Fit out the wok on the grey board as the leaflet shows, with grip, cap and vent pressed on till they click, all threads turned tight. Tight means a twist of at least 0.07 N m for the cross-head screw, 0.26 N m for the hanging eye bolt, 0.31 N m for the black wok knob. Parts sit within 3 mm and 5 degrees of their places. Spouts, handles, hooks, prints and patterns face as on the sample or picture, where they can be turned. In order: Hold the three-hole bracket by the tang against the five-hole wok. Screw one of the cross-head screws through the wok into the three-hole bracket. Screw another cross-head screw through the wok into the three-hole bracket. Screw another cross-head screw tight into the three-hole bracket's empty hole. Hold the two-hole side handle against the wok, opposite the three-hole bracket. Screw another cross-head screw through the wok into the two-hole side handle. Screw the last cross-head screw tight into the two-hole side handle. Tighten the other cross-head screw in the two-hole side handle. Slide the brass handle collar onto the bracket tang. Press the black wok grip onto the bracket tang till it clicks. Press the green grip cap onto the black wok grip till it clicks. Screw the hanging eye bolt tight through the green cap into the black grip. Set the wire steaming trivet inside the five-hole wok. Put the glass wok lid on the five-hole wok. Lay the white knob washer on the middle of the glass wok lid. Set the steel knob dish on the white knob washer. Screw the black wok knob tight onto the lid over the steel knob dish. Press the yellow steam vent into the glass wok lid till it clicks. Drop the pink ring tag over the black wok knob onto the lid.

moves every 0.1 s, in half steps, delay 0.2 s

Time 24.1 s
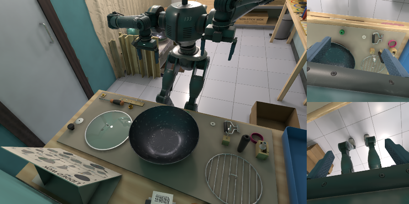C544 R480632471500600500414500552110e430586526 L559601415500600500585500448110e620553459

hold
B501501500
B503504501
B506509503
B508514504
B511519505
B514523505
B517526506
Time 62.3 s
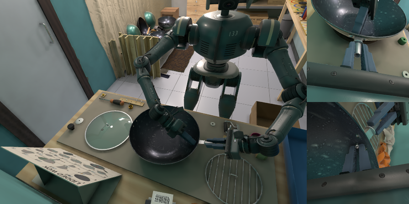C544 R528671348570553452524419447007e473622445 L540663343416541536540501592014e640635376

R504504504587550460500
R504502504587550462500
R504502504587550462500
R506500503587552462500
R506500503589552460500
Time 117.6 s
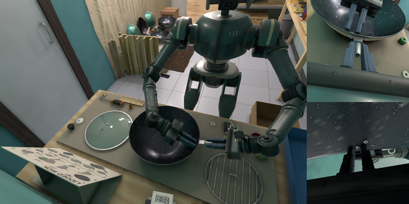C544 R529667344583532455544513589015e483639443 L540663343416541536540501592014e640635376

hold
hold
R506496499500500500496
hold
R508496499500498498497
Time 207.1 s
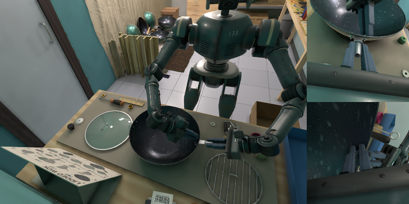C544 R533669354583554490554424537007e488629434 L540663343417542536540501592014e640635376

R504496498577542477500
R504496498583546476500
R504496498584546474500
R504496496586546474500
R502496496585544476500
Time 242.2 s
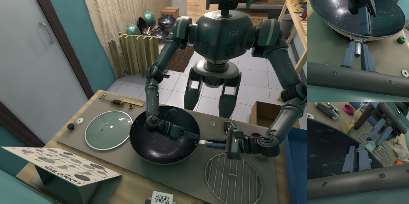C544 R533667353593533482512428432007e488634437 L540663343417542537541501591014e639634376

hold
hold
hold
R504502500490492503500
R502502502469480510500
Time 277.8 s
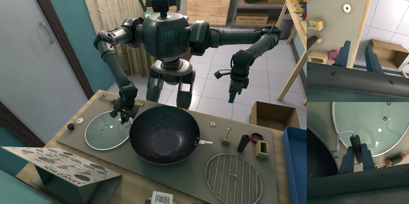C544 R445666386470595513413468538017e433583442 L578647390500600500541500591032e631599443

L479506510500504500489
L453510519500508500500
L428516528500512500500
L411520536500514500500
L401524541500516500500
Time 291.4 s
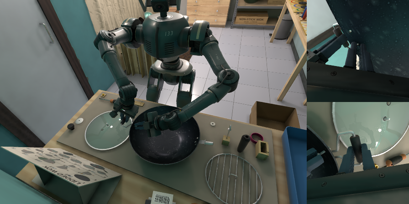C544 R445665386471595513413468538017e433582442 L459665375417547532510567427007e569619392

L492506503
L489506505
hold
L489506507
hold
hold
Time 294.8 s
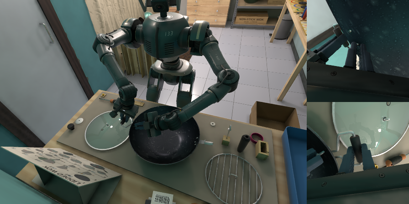C544 R445665386470595513413468537017e429586442 L460665375417547531510567427007e569619392

L496500502502502500500
L494500501
L494502501500500500500
L496502504
L496504504
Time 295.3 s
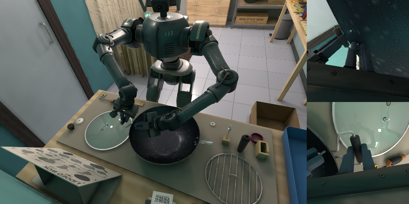C544 R445665386470595513413468537017e430586442 L459665375418546533509568427007e568620392

L494504503
L494504503
L494504503
L494504503
L494504503
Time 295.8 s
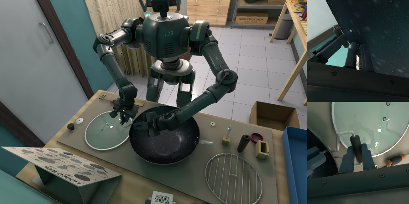C544 R444666386470594513413467538017e430586442 L458665375417546532510568427007e568620392

hold
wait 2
R505496495
R504496496
R504494498
R506494501
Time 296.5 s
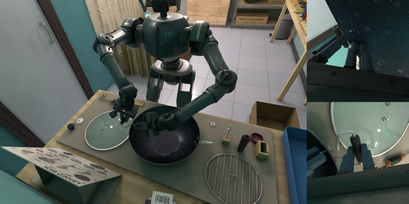C544 R444666386470594513414467538017e430586441 L458665375417546532510568427007e567620392

R508494503
R508496503
R504500500 L498502502
R502502498
R502504496
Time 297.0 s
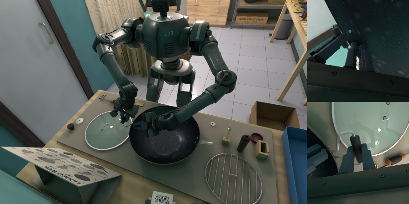C544 R445665387470595513413468537017e429586442 L457665376418546532509568427007e567620392

hold
R501502494
R499500494
R498498496
hold
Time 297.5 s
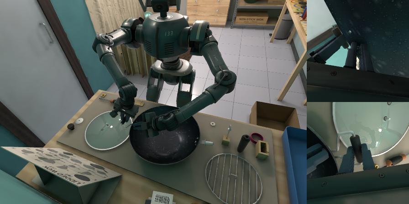C544 R445666386471595513413468537017e429586442 L457666375417546532510568427007e567620392

R500498500
hold
R500500500
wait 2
R500498500 L498500502
L496502504496502502500
R502500500 L496502504477514509500
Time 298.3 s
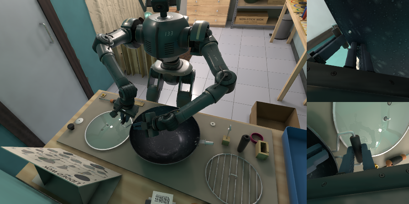C544 R445666386471595513413468537017e429586442 L457666375417546532510568427007e567620392

R502500500 L498502502453528521500
L496502502432542530500
L496502500417550535500
L496502500411554538500
L494502497409554540500
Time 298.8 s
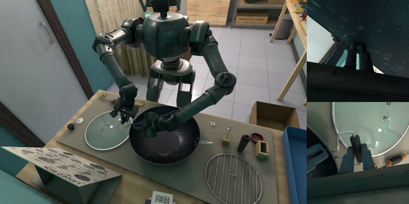C544 R445665386470595512413468537017e429586442 L457666375417545533483536408007e567624393

L494502497411554540500
L494502497411554538500
L496502498409554540500
L496502498409554540500
L494500497409556540500
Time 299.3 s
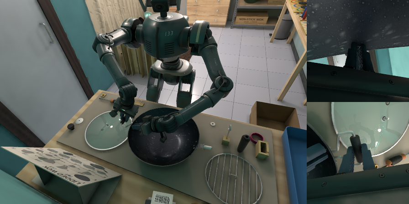C544 R445665386470595513413468538017e429586442 L456666375418545536444453431007e565630394

L494500497409556540500
L494498497411554540500
L496498500411554540500
L496498502411554540500
L496498502411554540500
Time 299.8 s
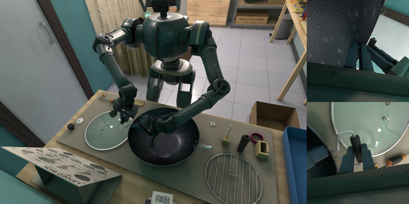C544 R444665386470595513414468539017e429586442 L456666375420546537457411517007e563634396

L494498501413552540500
L494496503413554540500
L494496503411554540500
L494496503411556542500
L494496503411558542500
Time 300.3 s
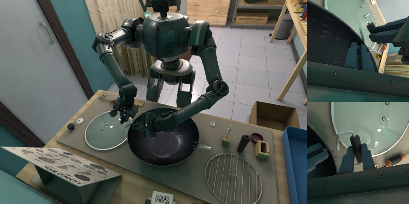C544 R444665386470595512413468538017e429586442 L456665375421549536508450586007e562637397

L496496504411558542500
R506502499 L495496505411556540500
L495498505411556540500
L495498507411556540500
L497500508413556540500
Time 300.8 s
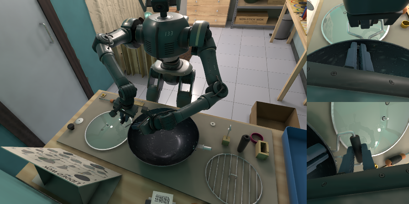C544 R444665386471595513413468538017e429586442 L456665375420551533553534577007e563640399

L497500508413556540500
L497502508415556538500
L497502506426548534500
L497502506441540525500
L497502506464524514500
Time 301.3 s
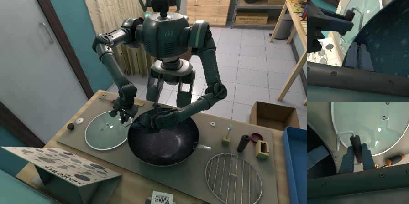C544 R445665387471595513413468538017e429586442 L457665375418549531551586498007e563644401

hold
hold
L497502506500502500500
hold
L497502506500502500508
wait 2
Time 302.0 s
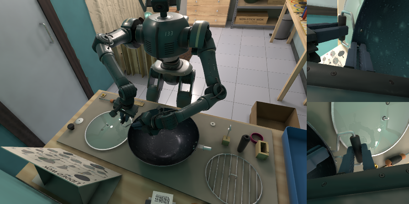C544 R445665387471595513413468538017e429586442 L457666375418548531541587473007e563645402

hold
L498500502504500498500
L498500502527490491500
L498498502552478484500
L498496502573466478500
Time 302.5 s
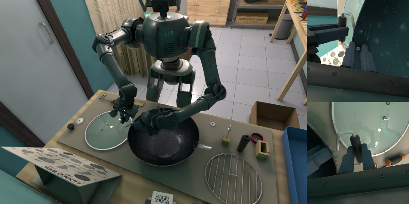C544 R445665386471595513413468538017e429586442 L456666376418548532541587474014e563645402

L498496500585458476500
L496496498592454475500e506498499
L496498496594452475500
L497500494594450475500
L497500494593450477500
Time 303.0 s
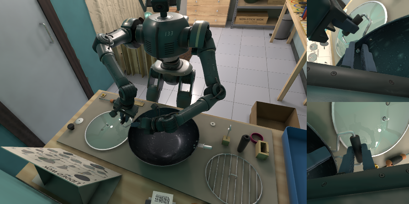C544 R445665386470595513414468538017e429586442 L456664376416540537554572543015e562645401

L497502494592448475500
L499506492592448473500
L499508494592448471500
L501510494590448470500
L500508496590448470500
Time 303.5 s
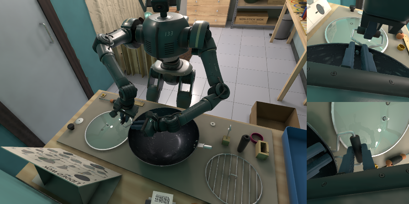C544 R445666386470595513413468538017e429586442 L455663375409531527528499596015e568645402

L498506496590448472500
L496502496590448472500
L498502496590448472500e505440472
L500504498588450472500
L502506496590448472500
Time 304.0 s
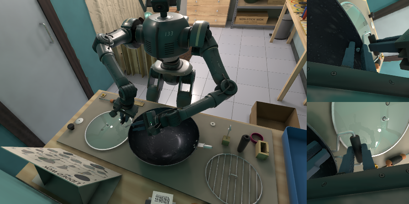C544 R445665386470595513413468538017e429586442 L456665373408538512478425563015e574638399

L504506496590448472500
L504506498590448472500
L504506502590448470500
L504504502590448470500
L502504502590448472500
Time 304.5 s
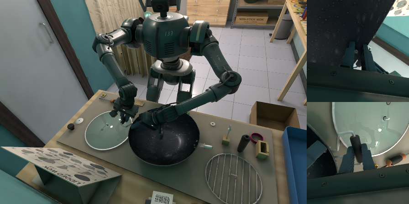C544 R445665386471595512413468538017e429586442 L456666373415552509448419475015e572622393

L502504502590448472500
L502504502590448472500
L502502504590448472500
L501502506590448472500
L499502506588450472500
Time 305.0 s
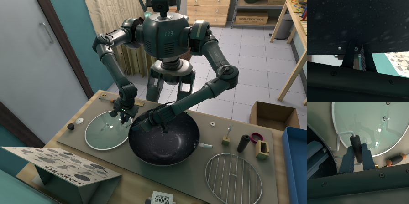C544 R445665386470595513413468538017e429586442 L457667374423561520463484408015e566613390

L497500506577458475500
L498500504561466481500
L498500502535480490500
L500502502515492496500
L500502502
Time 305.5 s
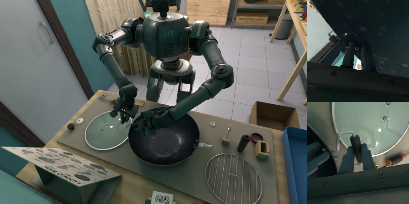C544 R445665386470595513413468538017e429586442 L457666375426558533506555417015e561611390

hold
L500502502498502500496
L500504504
L501504506500500500497
L501504506500500500500
